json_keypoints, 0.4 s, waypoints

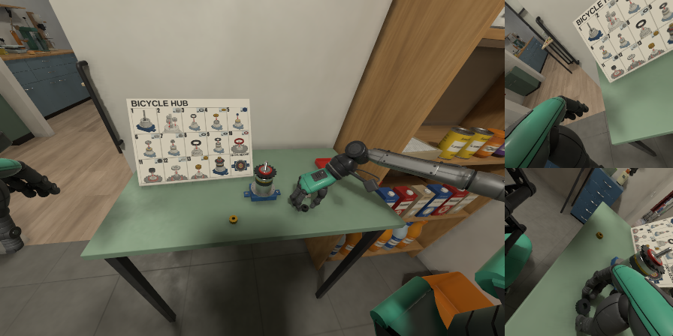R 395 -371 21, 0 0 -100, 31 95 0, 32, tips 15 23 125, 24 71 126, 6 71 125, -10 40 66, -22 39 60. L 451 213 194, 0 0 -100, -100 0 0, 96, tips 15 12 123, 21 -106 124, 4 -106 125, -13 -107 122, -28 -104 102. Base. Camera 143 -37 447, 71 -36 -61, -41 -91 6
{"right": {"points": [394.1, -371.1, 141.0, 386.5, -396.1, 21.0, 402.7, -346.4, 21.0], "thumb": [15.1, 23.3, 124.7], "index": [23.9, 70.6, 125.6], "middle": [5.9, 70.6, 125.0], "ring": [-10.0, 39.9, 66.5], "little": [-21.6, 38.7, 60.0]}, "left": {"points": [450.8, 212.0, 314.5, 392.7, 212.5, 194.5, 508.7, 212.5, 194.4], "thumb": [15.1, 12.0, 123.1], "index": [21.1, -105.7, 124.2], "middle": [4.0, -106.2, 125.3], "ring": [-12.5, -106.9, 121.5], "little": [-28.1, -104.4, 102.2]}, "base": [0.0, 0.0, 0.000]}

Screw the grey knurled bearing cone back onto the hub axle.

{"right": {"points": [394.3, -371.1, 133.7, 387.1, -394.8, 13.7, 402.4, -347.8, 13.7], "thumb": [15.2, 26.3, 124.7], "index": [23.9, 67.6, 125.6], "middle": [5.9, 68.6, 125.0], "ring": [-10.0, 39.9, 66.6], "little": [-21.4, 38.7, 60.0]}, "left": {"points": [450.9, 212.0, 314.5, 392.8, 212.6, 194.5, 508.8, 212.6, 194.4]}}
